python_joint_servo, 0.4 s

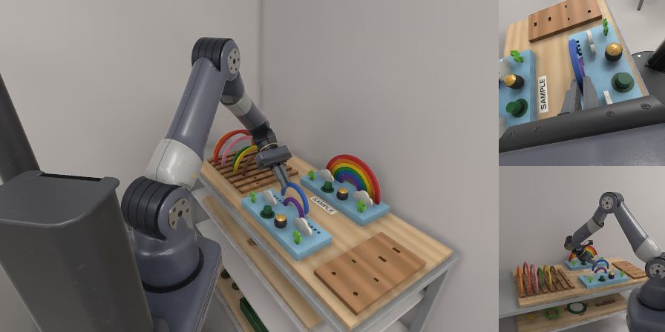R joints 17 51 81 140 -82 140, 408 -253 127, -57 -49 -66, -66 75 1, 8. Torso joints 533. Base. Camera -393 -279 640, 86 15 -49, 17 -99 -1
arm.servo_j([0.294, 0.888, 1.411, 2.443, -1.427, 2.441])
arm.gripper.move(0.008)
torso.move(0.533)
base.move(0.000, 0.000, 0.000)

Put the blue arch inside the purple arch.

arm.servo_j([0.295, 0.899, 1.411, 2.443, -1.419, 2.449])
arm.gripper.move(0.000)
